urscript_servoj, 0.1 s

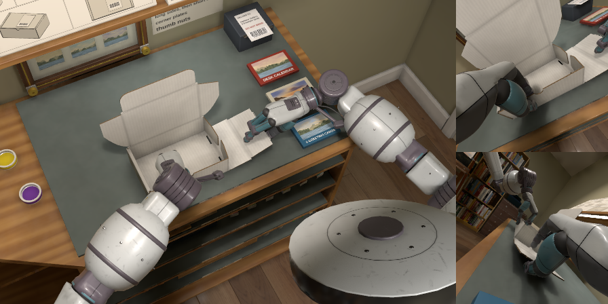R joints 50 40 -24 89 116 -70 -81, 688 -176 869, 11 61 -79, 2 79 61, 24, tips 21 26 154, 22 88 155, 8 54 93. L joints 68 43 -58 123 29 -83 66, 645 80 880, -1 -11 -99, -100 2 0, 0, tips 21 -50 152, 28 -67 154, 5 -67 154. Torso joints 463. Base. Camera -50 345 2261, 45 -26 -85, -46 -89 3
servoj([0.8688, 0.7003, -0.4146, 1.5458, 2.0303, -1.2216, -1.4062]) # right
rq_move(203) # right
set_thumb([0.021, 0.026, 0.154]) # right
set_index([0.022, 0.088, 0.155]) # right
set_middle([0.008, 0.054, 0.093]) # right
servoj([1.1882, 0.7483, -1.0148, 2.1505, 0.5141, -1.4451, 1.1525]) # left
rq_move(255) # left
set_thumb([0.021, -0.050, 0.152]) # left
set_index([0.028, -0.067, 0.154]) # left
set_middle([0.005, -0.067, 0.154]) # left
set_torso([0.463])
set_base([0.000, 0.000, 0.0000])

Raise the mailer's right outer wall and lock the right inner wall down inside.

servoj([0.8698, 0.7006, -0.4153, 1.5480, 2.0285, -1.2202, -1.4041]) # right
rq_move(204) # right
set_thumb([0.021, 0.027, 0.154]) # right
set_middle([0.009, 0.054, 0.093]) # right
servoj([1.1912, 0.7401, -1.0341, 2.1398, 0.4931, -1.4536, 1.1496]) # left
set_thumb([0.025, -0.075, 0.141]) # left
set_index([0.029, -0.050, 0.146]) # left
set_middle([0.006, -0.058, 0.149]) # left
set_base([0.000, 0.000, -0.0003])
